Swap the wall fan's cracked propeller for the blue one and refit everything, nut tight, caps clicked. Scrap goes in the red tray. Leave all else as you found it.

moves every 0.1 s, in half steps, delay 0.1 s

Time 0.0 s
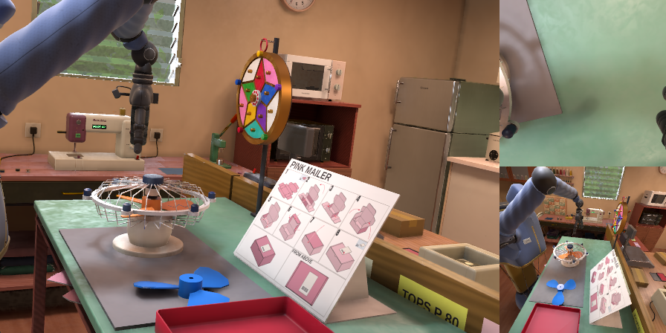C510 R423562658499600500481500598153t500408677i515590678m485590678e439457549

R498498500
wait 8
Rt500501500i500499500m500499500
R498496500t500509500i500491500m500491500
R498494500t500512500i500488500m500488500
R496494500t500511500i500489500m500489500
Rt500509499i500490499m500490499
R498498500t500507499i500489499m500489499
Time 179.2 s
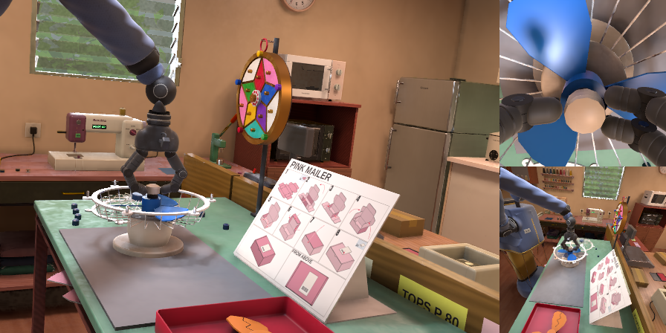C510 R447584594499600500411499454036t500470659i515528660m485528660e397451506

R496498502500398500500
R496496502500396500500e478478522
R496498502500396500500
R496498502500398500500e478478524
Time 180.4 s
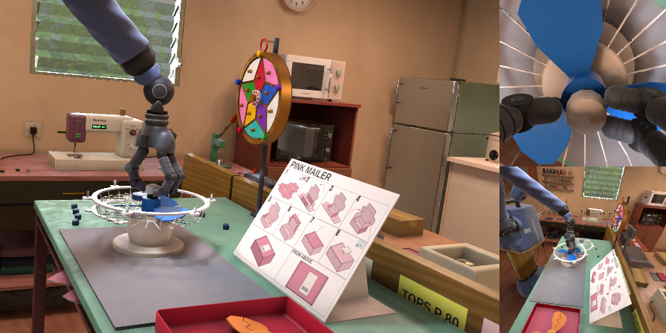C510 R446585595500600500591500458036t500470659i515528660m485528660e384439518

R498498500500472500500e528526476
R498496504498510500500i500495500m500495500e538536469
R496496506498544500500t500498499i500501500m500495500e562562448
R498498504500572500500t500499499i500499499m500499500e571576439
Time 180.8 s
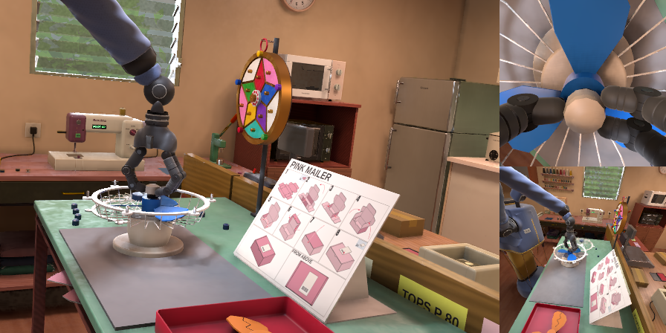C510 R446585594500600500597500474028t500474660i515525661m485524660e394449507

R500500502500590500500t500502498i500496498m500497498
R498498504500600500500t500506497i500494497m500496497
R496496506500602500500t500508497i500494498m500495498
R498496504500600500500t500506497m500495498
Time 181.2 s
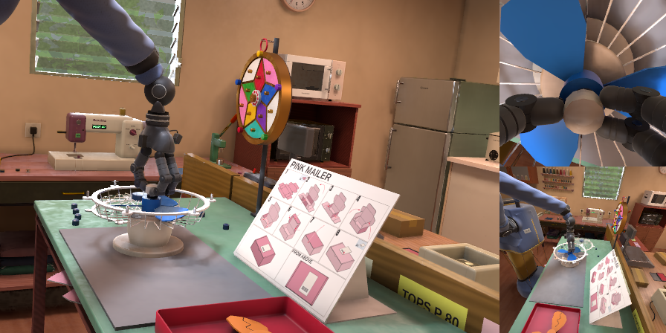C510 R447585594500600500561500421027t500474658i515524660m485522660e402458500

R500496502498600500500t500506497i500493498m500494498e519524493
R500496502498600500500
R500496504500600500500t500507497e519524491
R500496502500600498500
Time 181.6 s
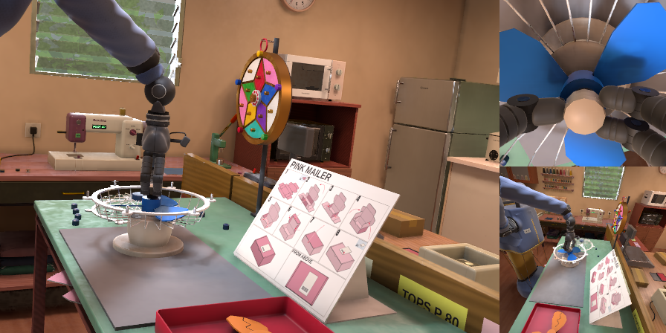C510 R447585595500600500501500400026t500475658i515524660m485522660e405462498

R500496502500600498500
R500498502500600500500e519526489
R500496500500600500500
R500496500500598500500e512518495
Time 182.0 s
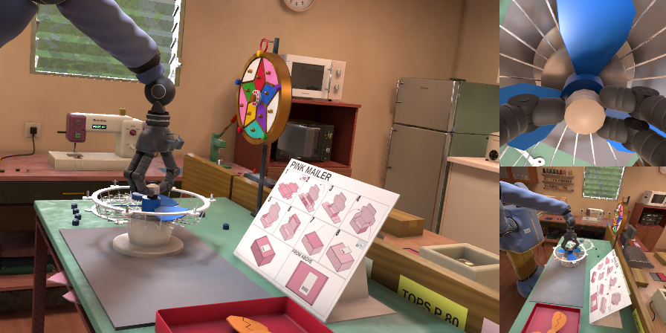C510 R447585595500600500433500425026t500475658i515524660m485522660e409467496

R500498500500594500500e504508496
R498496500500590500500
R498496500500594500500e511518493
R498498500500598500500
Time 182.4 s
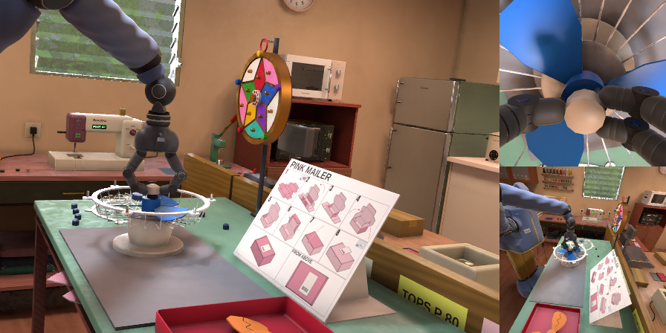C510 R447585594500600500401500485026t500475659i515524660m485522660e410469495

R498496500500600500500
R498496500500600500500e515522493
R496496500500600500500
R496498500500600500500e513520493
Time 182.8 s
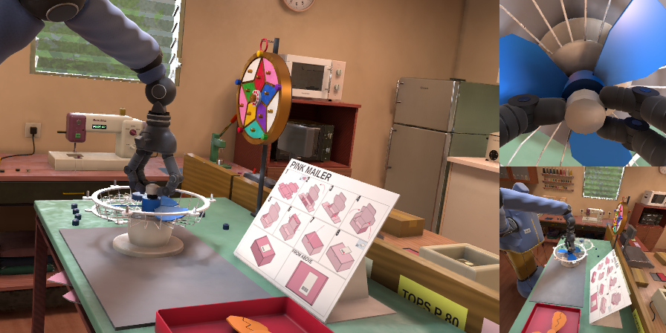C510 R447585594500600500422500563025t500475659i515524660m485522660e413475492

R496498500500600500500
R496496500498598500500
R496496500498598500500t500506498i500493497m500494497e510520497
R496496502500598500500
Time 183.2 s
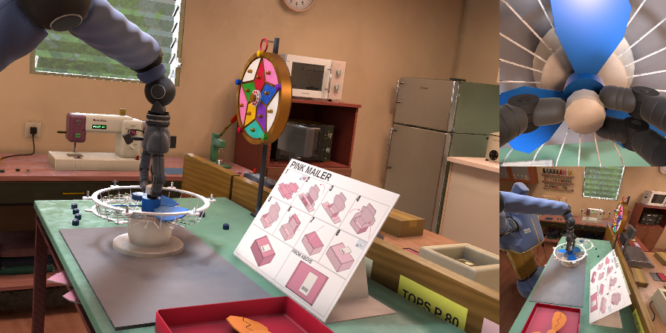C510 R447585594500600500475500597025t500475658i515524660m485522660e415478491

R496496502500596498500e510518497
R496498502500596500500
R496498502500594500500e498496502
R496498502500590500500e490482503
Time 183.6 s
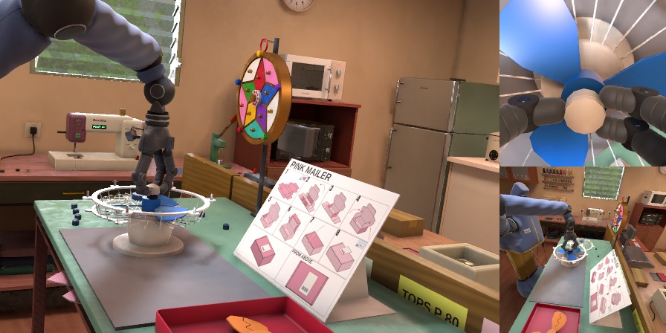C510 R447585594500600500544500590025t500475659i515523660m485522660e417482491

R494496504500588498500e492484503
R496496504500582500500e483472507
R496498502500570500500t500504498i500495498m500496498e481468509
R496496502500544498500t500501500i500498500m500499500
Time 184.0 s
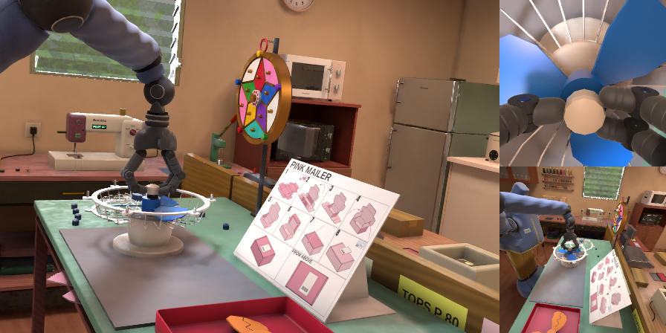C510 R447585594500600500589500545025t500475659i515523660m485521660e415476492

R496496502500520498500t500499500i500501500m500501500
R498498502500506500500t500498500i500502500m500502500
Rt500496500i500503500m500503500
Rt500496500i500503500m500503500
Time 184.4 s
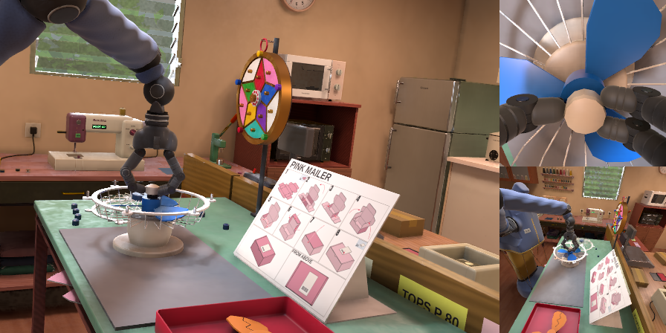C510 R447585594500600500597500525029t500473659i515525660m485524660e413474493

Ri500503500
Rt500499500m500503500
R496498502500494500500
R498496500500470500500
